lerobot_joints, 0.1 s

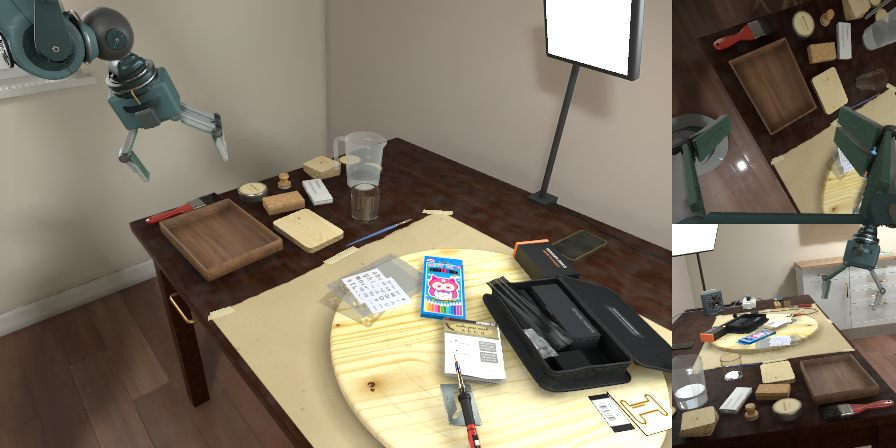R joints -49 21 156 5 70 120, 429 498 257, 17 32 -93, 93 27 26, 164. Torso joints 276. Camera 849 -392 684, -9 84 -53, 99 10 0
{"j1.pos": -49.1, "j2.pos": 20.6, "j3.pos": 155.9, "j4.pos": 4.9, "j5.pos": 69.6, "j6.pos": 120.1, "grip.pos": 100, "t1.pos": 276.5}

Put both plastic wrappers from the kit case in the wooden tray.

{"j1.pos": -46.9, "j2.pos": 21.4, "j3.pos": 159.2, "j4.pos": 2.0, "j5.pos": 62.2, "j6.pos": 113.4, "grip.pos": 100, "t1.pos": 276.5}
